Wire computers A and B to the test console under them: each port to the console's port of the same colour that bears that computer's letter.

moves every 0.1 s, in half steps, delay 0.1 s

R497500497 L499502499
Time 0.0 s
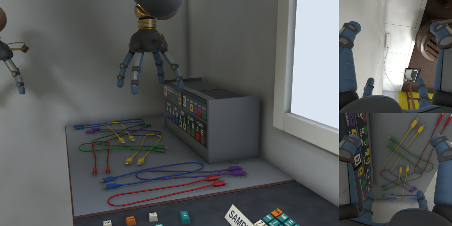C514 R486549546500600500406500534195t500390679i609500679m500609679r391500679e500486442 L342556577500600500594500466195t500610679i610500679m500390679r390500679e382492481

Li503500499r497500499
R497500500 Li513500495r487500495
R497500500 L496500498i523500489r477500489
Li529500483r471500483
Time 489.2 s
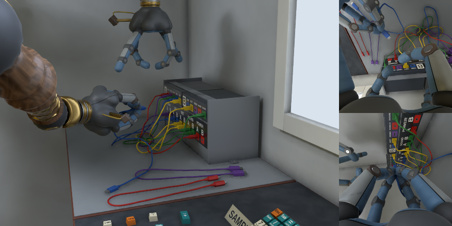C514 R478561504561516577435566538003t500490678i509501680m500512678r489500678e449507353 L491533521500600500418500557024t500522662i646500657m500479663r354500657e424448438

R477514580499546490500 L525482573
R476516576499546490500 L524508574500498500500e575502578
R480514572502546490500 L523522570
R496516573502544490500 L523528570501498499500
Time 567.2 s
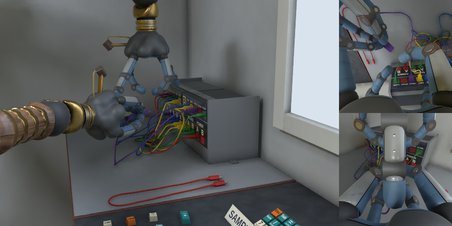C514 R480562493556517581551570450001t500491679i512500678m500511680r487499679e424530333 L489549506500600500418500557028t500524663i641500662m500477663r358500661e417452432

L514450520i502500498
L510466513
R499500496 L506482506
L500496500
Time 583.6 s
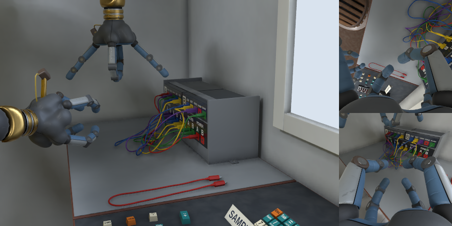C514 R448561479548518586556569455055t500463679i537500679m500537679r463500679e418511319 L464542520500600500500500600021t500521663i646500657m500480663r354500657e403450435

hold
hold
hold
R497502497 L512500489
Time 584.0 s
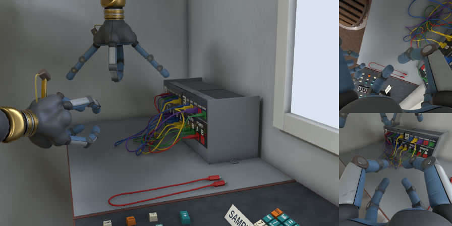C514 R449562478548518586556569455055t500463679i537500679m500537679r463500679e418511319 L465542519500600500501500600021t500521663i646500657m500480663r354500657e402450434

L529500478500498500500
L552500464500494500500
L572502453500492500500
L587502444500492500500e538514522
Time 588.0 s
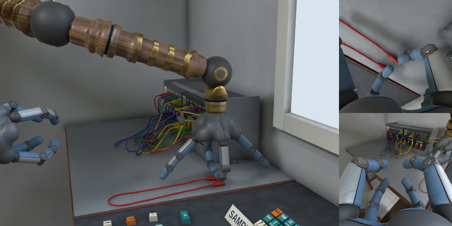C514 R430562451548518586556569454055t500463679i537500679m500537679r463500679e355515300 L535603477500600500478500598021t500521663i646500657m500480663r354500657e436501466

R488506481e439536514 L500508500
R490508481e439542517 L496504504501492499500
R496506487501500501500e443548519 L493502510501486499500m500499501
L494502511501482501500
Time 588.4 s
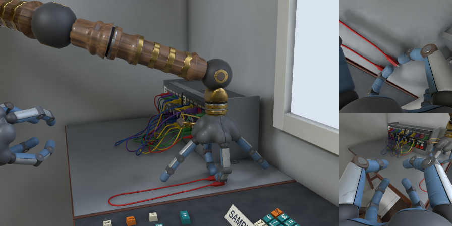C514 R429562449547518586556569455055t500463679i537500679m500537679r463500679e353512299 L535605478500600500475500597021t500521663i646500657m500480662r354500657e436501466

L494502514501480501500
L495504513500482500500
L494504508500486500500
L496506504
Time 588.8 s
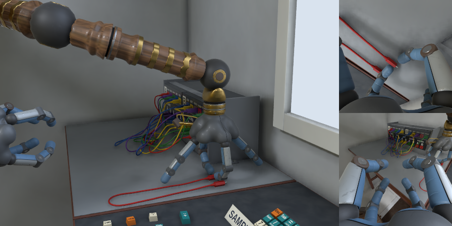C514 R429562449547518586556570455055t500463679i537500679m500537679r463500679e351512299 L534605481500600500461500592022t500521663i646500657m500479663r354500657e436501466

L497510500500498500500
L499510499
Le497524508
L499506499e494536508
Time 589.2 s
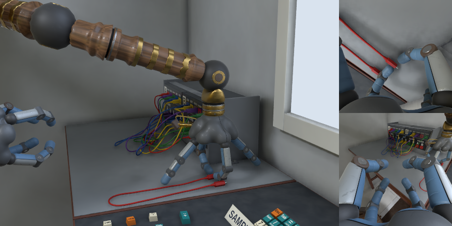C514 R429562449547518586556570455055t500463679i537500679m500537679r463500679e351512299 L534606482500600499459501591021t500521663i646500657m500481662r354500657e436502466

Le496536510
Le497534511
Le495534513
Lm500498501e495534513
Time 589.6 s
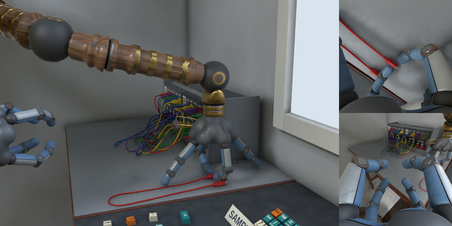C514 R429562449547518586556570455055t500463679i537500679m500537679r463500679e351513299 L534606482500600500459500591021t500521663i646500657m500480662r354500657e434509466

Lt500497500m500499500e497530514
L499504499t500495500
L500504497
L499506496t500495500
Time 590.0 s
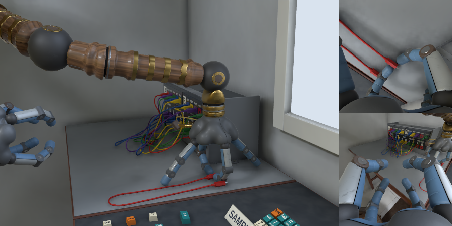C514 R429562449547518586556570455055t500463679i537500679m500537679r463500679e351512299 L534607482500600500459500591018t500517663i646500657m500480662r354500657e432515467

L499506496t500496501
L499508496t500496501
Lt500496501
Lt500496501
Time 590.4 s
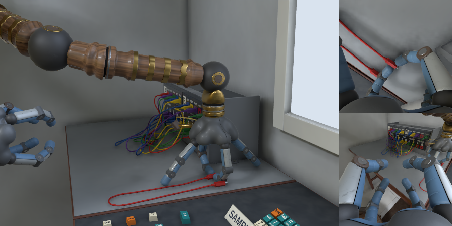C514 R429562449547518586556570455055t500463679i537500679m500537679r463500679e351512299 L534607482500600500459500591013t500512662i646500657m500480662r354500657e432515468

L499504496t500496501
L499494496t500500499m500502499
L499484496t500499498i496500504m500505497r504500504
L499476496t500498497i494500505m500506497r506500505
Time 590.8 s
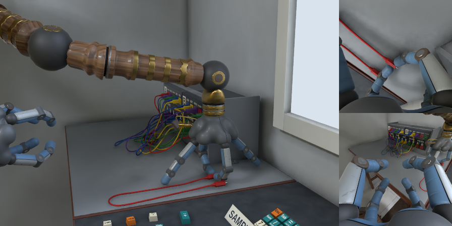C514 R429562449547518586556570455055t500463679i537500679m500537679r463500679e351512299 L534606482500600500459500591009t500509662i646500657m500480662r354500658e432515467

L497472497i492500506m500505498r507500505
L499464499t500498499i494500505r506500504
L499454499t500499502i506500495m500501503r494500495
L489442494t500499503
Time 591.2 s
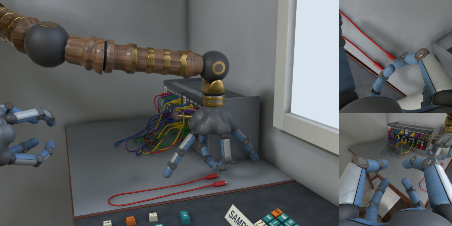C514 R429562449547518586556570455055t500463679i537500679m500537679r463500679e351512299 L533599482500600500459500591001t500506660i639500664m500485660r362500664e431512465

L471434489m500502502e480474461
L440442477m500504501e456480437
L434462475m500505500
L461486485m500505500
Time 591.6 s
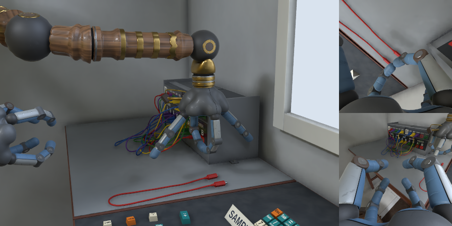C514 R429562449547518586556570455055t500463679i537500679m500537679r463500679e352512299 L525586479501600499459501591000t500506663i645500658m500487663r354500658e425508454

Lm500505500
L500506500t500499499m500502499
Lt500497498i496500504m500504497r504500504
Li492500506r506500505
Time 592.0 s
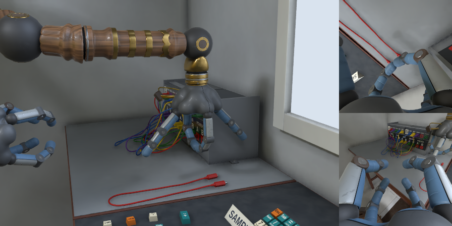C514 R429562449547518586556570455055t500463679i537500679m500537679r463500679e351513299 L522585478500600500459500591000t500507664i646500658m500490664r354500658e421508450

Lr507500506
R497504494 L503500497t500498498i497500503r504500503
L520500498t500503499i503500498m500499498r499500500
L540500495t500511499i506500495m500493499r495500496
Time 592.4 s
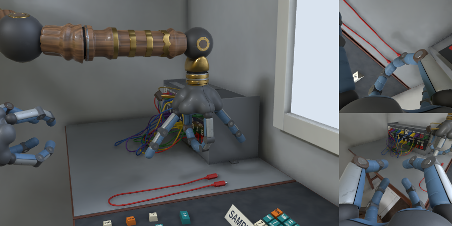C514 R429562449547518586556570455055t500463679i537500679m500537679r463500679e351513299 L523585478500600500459500591000t500506663i639500663m500490663r361500664e422508451

L561500494t500514500i506500495m500489500r494500494
L571498493
L561496494r496500497
L541498494r497500497
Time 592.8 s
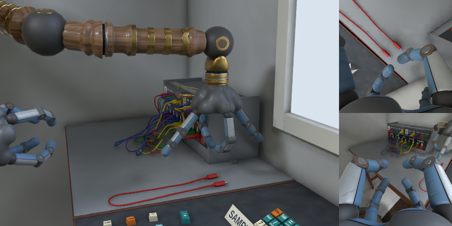C514 R429562449547518586556570455055t500463679i537500679m500537679r463500679e351513299 L536585477499600501459499591020t500520663i646500658m500480663r358500661e432505462

L518500496r496500496
L504500496
hold
hold
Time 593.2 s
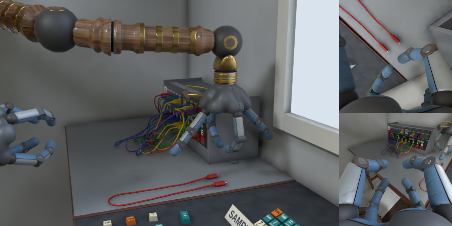C514 R429562449547518586556570455055t500463679i537500679m500537679r463500679e351513299 L540584477500600500459500591022t500521663i646500658m500479663r354500657e437504468

hold
hold
hold
L501500499
hold
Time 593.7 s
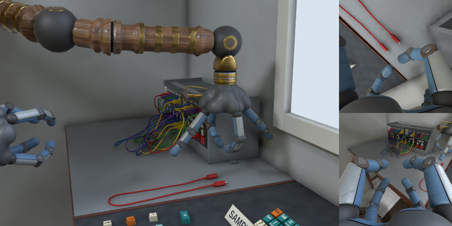C514 R429562449547518586556570455055t500463679i537500679m500537679r463500679e351513299 L540584477500600500459500591022t500521663i646500658m500479663r354500657e437504468

L499500499
hold
hold
L494512500
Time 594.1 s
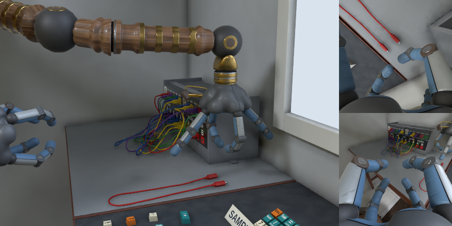C514 R429562449547518586556570455055t500463679i537500679m500537679r463500679e351513299 L540584477500600500459500591022t500521663i646500658m500479663r354500657e437504468

L490530504e497510503
L481550507501498499500
L476564509501496499500
L474566511500496500500
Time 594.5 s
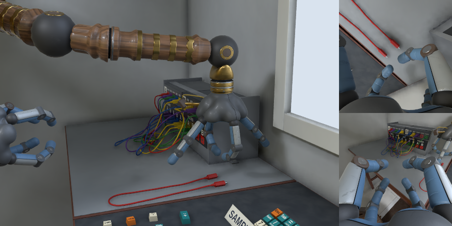C514 R429562449547518586556570455055t500463679i537500679m500537679r463500679e351513299 L538592478500600500458500591022t500521663i646500658m500479663r354500657e435506467

L480556511
L487542504
L493530501
L497522500
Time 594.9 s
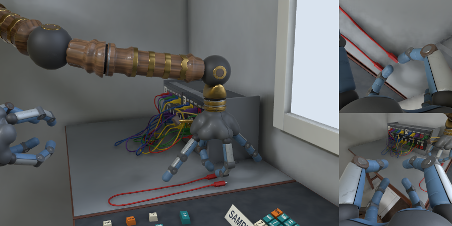C514 R429562449547518586556570455055t500463679i537500679m500537679r463500679e351513299 L534603480500600500457500590022t500521663i646500658m500479663r354500657e432514467

L499520499
L497516497e508500511
L497516497
hold
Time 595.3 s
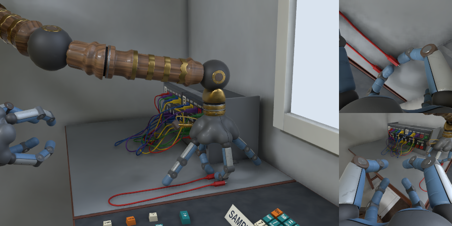C514 R429562449547518586556570455055t500463679i537500679m500537679r463500679e351513299 L534606480501600499457501590019t500521663i646500658m500482661r354500657e432515467

Lm500496503
Lm500495504
Lm500495505
Lm500494505
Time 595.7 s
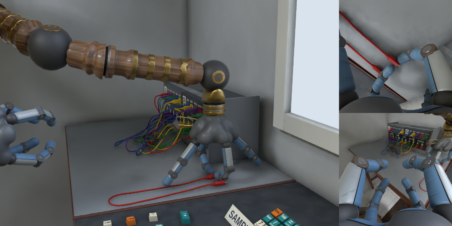C514 R429562449547518586556570455055t500463679i537500679m500537679r463500679e352513299 L534606480501600498457502590019t500521663i646500658m500483660r354500657e432515467

L497508497m500493505
L497502497m500493505
L496500498504498502500m500493505
L494498503504496502500
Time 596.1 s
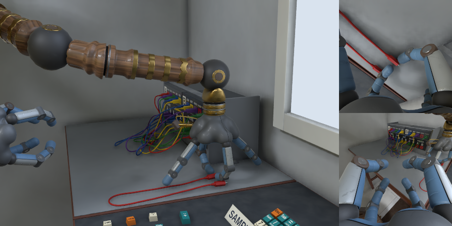C514 R429562449547518586556570455055t500463679i537500679m500537679r463500679e351513299 L534605481501600498456502590022t500521663i646500658m500479664r354500657e432514467

L493498507504494502500
L494500511504492502500
L494500511501492501500m499500500
L494500511500492500500m500503498
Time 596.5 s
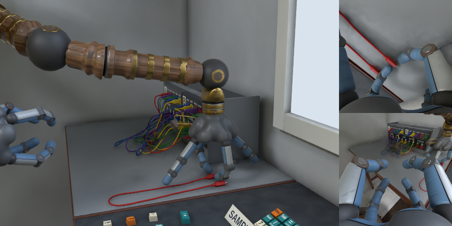C514 R429562449547518586556570455055t500463679i537500679m500537679r463500679e351513299 L533605483500600500452500588026t500521663i646500658m500475666r354500657e431515466

L494500511500492500500m500504497
L493500513500492500500
L496504510500494500500m500502498
L496508504501496501500
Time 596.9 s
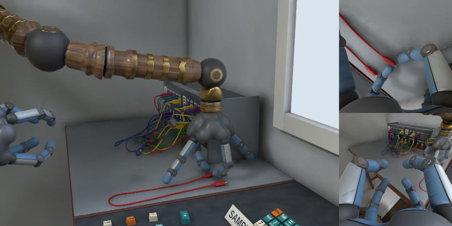C514 R429562449547518586556570455055t500463679i537500679m500537679r463500679e351513299 L532605485500600500447501585023t500521663i646500658m500479664r354500657e431515466

L499510501
L499510499
L499508499
hold
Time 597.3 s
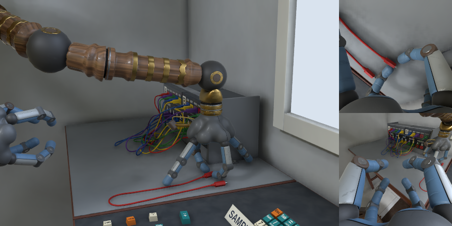C514 R429562449547518586556570455055t500463679i537500679m500537679r463500679e351513299 L532607486500600500446500584022t500521663i646500658m500479662r354500657e431516467

hold
L496504496
L494502494
L495500491
L495500491t500498500m501502500
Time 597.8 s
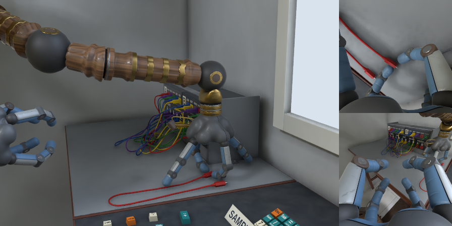C514 R429562449547518586556570455055t500463679i537500679m500537679r463500679e351513299 L532607486500600500446500584022t500520663i646500658m499479662r354500657e431516466

L497502494t500495500m500504500
L497506497m500505500
L499506499t500495500m500504500
L499506499t500496501m500504501
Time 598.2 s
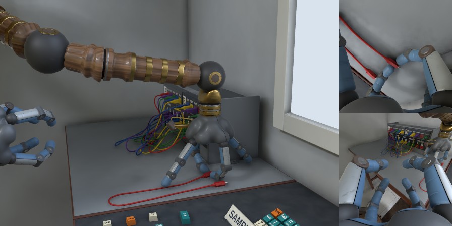C514 R429562449547518586556570455055t500463679i537500679m500537679r463500679e351513299 L531607485500600500446500584013t500516662i646500658m500483662r354500657e430516466

L499508499t500496501m500504501
Lt500499499m500502499r501500501
Lt500498497i498500502m500504496r504500504
L499506499i496500504r506500505
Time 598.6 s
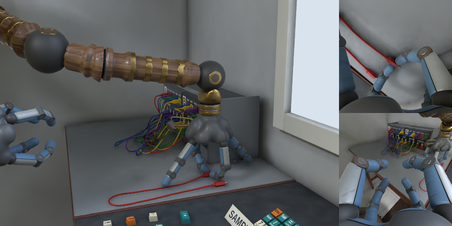C514 R429562449547518586556570455055t500463679i537500679m500537679r463500679e351513299 L531607485500600500446500584009t500514663i646500658m500485663r354500658e430516466

L499496499t500496499i495500504m500505498r507500506
L499484499i495500504
L499476499t500497499i496500503m500505498r506500504e502484496
L499472499t500498498i495500504r504500503
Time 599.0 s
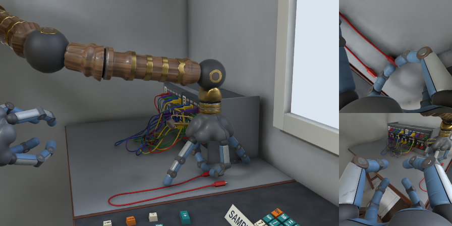C514 R429562449547518586556570455055t500463679i537500679m500537679r463500679e351513299 L531605485500600500446500584006t500512662i640500662m500486662r361500664e430516465

L499464496t500497498i494500505m500506497r505500503
L500454497t500496497i493500505m500506496r505500503
L499438499i496500503m500507495r506500504
L499424499t500495496i497500502m500508494r505500504e503462489
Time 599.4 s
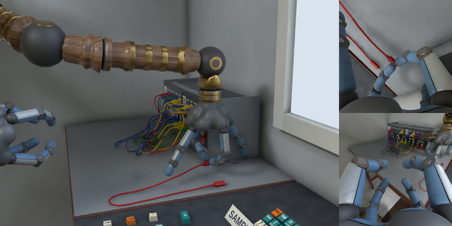C514 R429562449547518586556570455055t500463679i537500679m500537679r463500679e351513299 L531596485500600500446500584006t500512662i633500668m500487662r368500668e430512463

L497414497t500494496i496500502m500509494r506500504e506456489
L497412497r506500503e506456492
L493416496t500493495i495500503m500510493r504500502e502460490
L480422491i493500504m500511492r505500502e493464481
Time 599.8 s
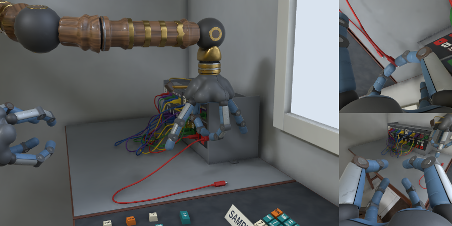C514 R429562449547518586556570455055t500463679i537500679m500537679r463500679e351513299 L531577485500600500446500584005t500512662i629500670m500487662r375500673e429503458

L449438482t500492494i492500505m500512491r505500503e468478458
L420460471i493500504r506500503e445494439
L402476464i495500503r505500502e429504432
L395486462e424508435
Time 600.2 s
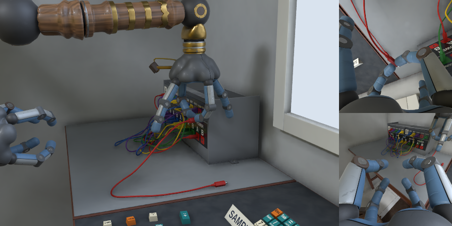C514 R429562449547518586556570455055t500463679i537500679m500537679r463500679e351512299 L519565481501600500446501584005t500511662i621500675m500487662r381500675e421498447

L395490462e425508442
L396490464i499500500r501500501e422510447
L396490464e420508452
L396490469501498501500e420508457
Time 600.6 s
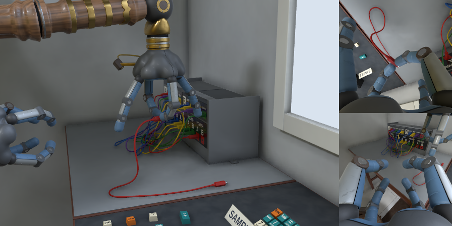C514 R429562449547518586556570455055t500463679i537500679m500537679r463500679e351513299 L499562474501600500446501584005t500511662i619500676m500487662r383500676e402500432

L405490497501492501500i497500501e438506470
L419492531501484504500e466504485
L439496569501476504500e501502501
R500504497 L457498594501472501500e531500515
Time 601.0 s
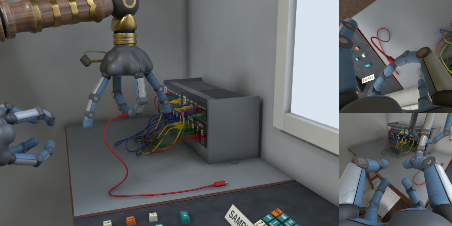C514 R429562449547518586556570455055t500463679i537500679m500537679r463500679e351513299 L477559476501600500439501579005t500511662i616500677m500487662r384500677e386502424

R504504504 L464498604501470501500e545500521
R510504516 L464498601501470501500e552500525
R514502529e444614554 L468496586501474501500
R515502533e461612557 L474498572503478503500
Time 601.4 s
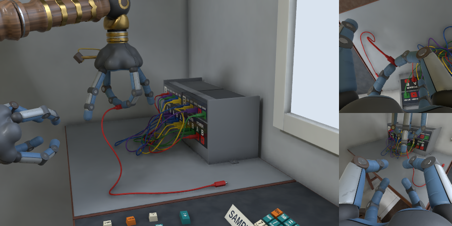C514 R431562452547518587556570455055t500463679i537500679m500537679r463500679e348520302 L469558498501600499423501564005t500511662i616500677m500487662r384500677e391502427

R523502536501500499500e475614563 L479500565503480503500
R530502552e497622575 L490506568501480501500
R534502570e519628587 L503512569500480500500
R537502570e531622590 L529526550503486500500
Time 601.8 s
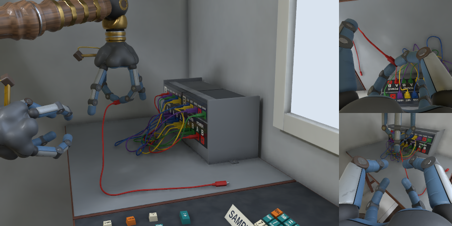C514 R435562461546517587557570456055t500463679i537500679m500537679r463500679e346538311 L466558512500600500415500553005t500511662i616500677m500487662r384500677e399502431

R531502561e528604584 L553536524
R523502544e518582574 L555532505
R514500529e513562560 L541522499
R505502514e506544544 L520512498
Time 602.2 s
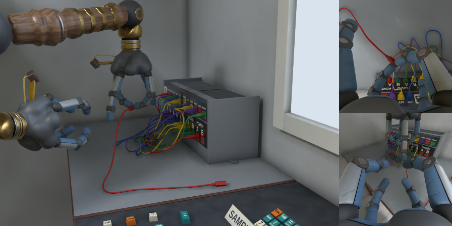C514 R444562476547517587557570456055t500463679i537500679m500537679r463500679e352556325 L476565520499600501412499547005t500511662i615500677m500487662r384500677e408504437

Re502530531 L506504497
L500500497499500499500
hold
hold
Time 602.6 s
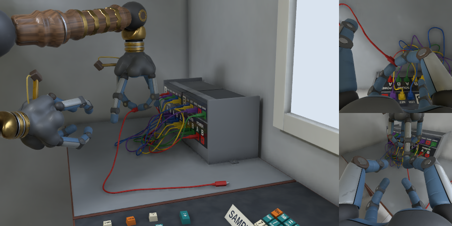C514 R444562477547517587557570456055t500463679i537500679m500537679r463500679e353558327 L478566520500600500412500547005t500511662i615500677m500487662r384500677e409505439

hold
hold
R496502498
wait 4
Re510516516
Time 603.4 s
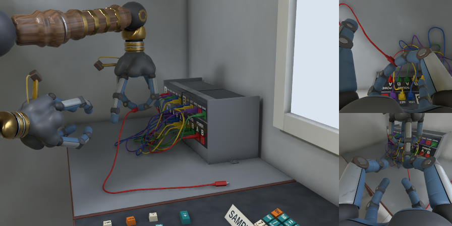C514 R444562477547517587557570456055t500463679i537500679m500537679r463500679e353559327 L478566520500600500412500547005t500511662i615500677m500487662r384500677e409505439

Re523508506
Re530502502
Re532500502
Re532500502
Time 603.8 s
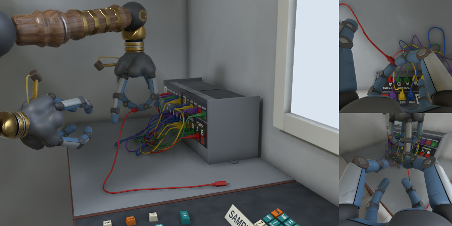C514 R444562477547517587557570456055t500463679i537500679m500537679r463500679e356556325 L478566520500600500412500547005t500511662i615500677m500487662r384500677e409505439

Re530504505
hold
hold
hold
